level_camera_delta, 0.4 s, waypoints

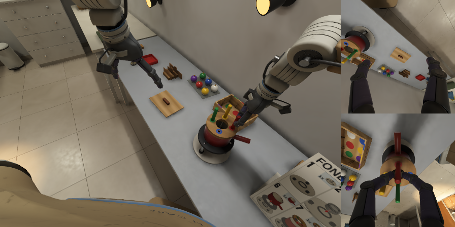R 248 422 317, -15 98 9, -52 0 -86, 17, tips 0 -17 146, 0 16 147. L -102 272 356, 8 97 23, -95 0 31, 126, tips 0 74 146, 0 -74 147. Base. Camera 1464, 0 77 63, 100 0 0

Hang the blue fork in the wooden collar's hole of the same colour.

R500500500500500500509t500496500i500506500 Lt500500500i500500500 B500500500
